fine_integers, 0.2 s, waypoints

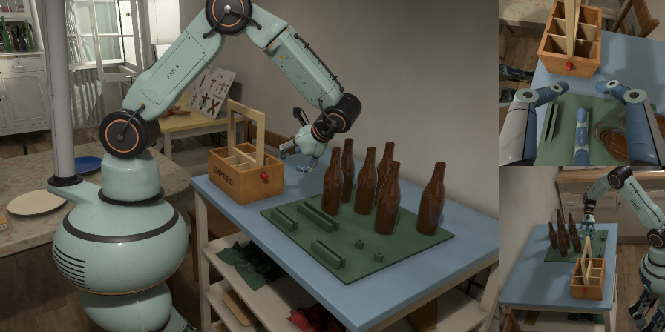R 317 -295 183, 34 62 -71, 72 -66 -24, 49, tips 0 -32 147, 28 17 146, -28 16 147. Base. Camera -635 -735 596, 78 49 -39, 53 -85 1
31730,-29517,18252,-23474,-9016,-7952,4870,0,-3201,14680,2799,1650,14649,-2840,1593,14707,0,0,0

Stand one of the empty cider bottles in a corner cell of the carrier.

32797,-31208,21252,-25300,-7685,-4612,4848,0,-3208,14678,2800,1658,14644,-2849,1594,14701,-56,16,-1
